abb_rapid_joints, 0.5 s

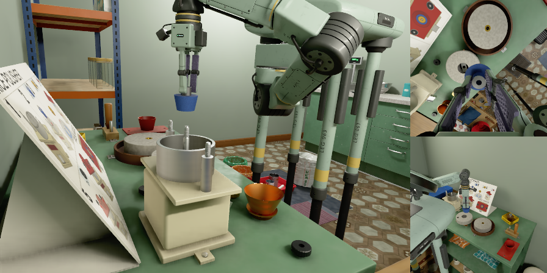R joints -62 112 54 116 52 109 -11, 553 -29 1072, 0 0 -100, -85 -53 1, 26. Torso joints 608. Base. Camera 965 590 1135, -60 -76 -26, -79 61 5
MoveAbsJ [-61.5,112.0,53.7,116.3,51.9,108.9,-10.5], vmax, fine, tool0;
g_MoveTo 26.1;
Set_torso [607.6];
Set_base [0.0,0.0,0.0];

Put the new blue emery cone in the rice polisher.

MoveAbsJ [-68.7,114.5,59.7,101.1,57.7,111.6,-17.4], vmax, fine, tool0;
g_MoveTo 16.2;
Set_base [0.1,0.0,0.0];
